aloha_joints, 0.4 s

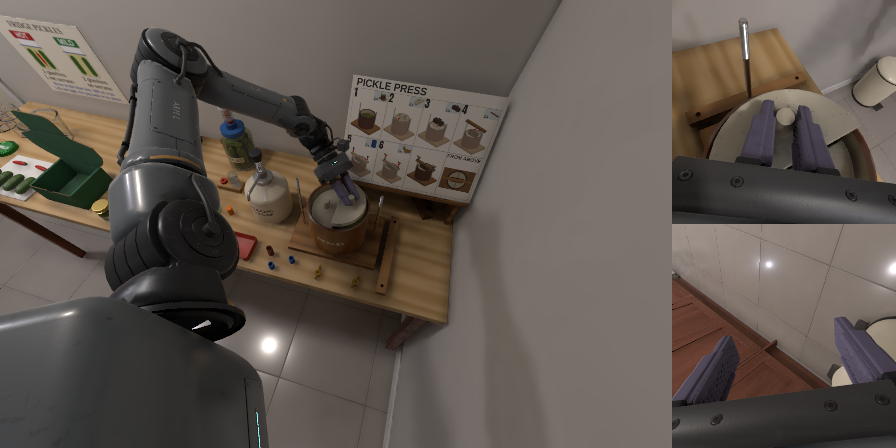R joints 1 34 -69 86 -70 -34 -139, -33 -165 658, -63 10 -77, 76 -8 -64, 94. L joints 34 101 -76 91 -19 58 -143, 341 524 996, 34 -74 -58, -91 -42 0, 21. Torso joints 571. Base. Head 75 57. Camera 178 67 1611, 14 52 -84, 97 -25 0
[0.599, 1.759, -1.331, 1.581, -0.324, 1.011, -2.490, 0.23, 0.011, 0.600, -1.202, 1.503, -1.224, -0.589, -2.429, 1.00, 0.571, 0.000, 0.000, 0.000, 1.315, 0.998]

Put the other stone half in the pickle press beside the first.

[0.606, 1.754, -1.357, 1.577, -0.286, 1.008, -2.475, 0.01, 0.012, 0.599, -1.202, 1.503, -1.224, -0.589, -2.429, 1.00, 0.571, 0.000, 0.000, 0.000, 1.313, 0.998]
